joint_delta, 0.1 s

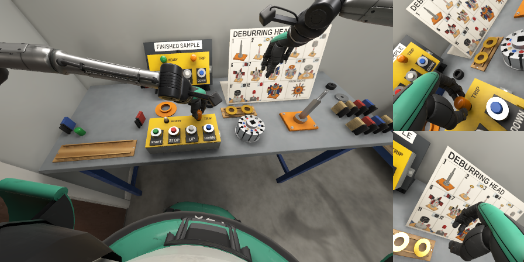R joints 113 47 -103 97 72 -65 56, 595 -168 202, 0 1 -100, 100 1 0, 25, tips 15 27 125, 24 67 126, 6 67 126, -10 40 66, -21 39 59. L joints 110 45 -114 124 52 -58 77, 458 61 94, 1 -2 -100, -96 29 -1, 19, tips 15 -30 124, 24 -64 125, 6 -64 125, -10 -42 56, -22 -41 51. Torso joints 262. Base. Head 9 49. Camera 121 12 464, 56 10 -82, 15 -99 -2

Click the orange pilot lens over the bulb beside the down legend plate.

R500500500500500500500501t500500500i500500500m500500500r500501500l500500500 L491498497497488503505485t502485496i499508498m500506498r500500500l500500500 B500500500 E500500
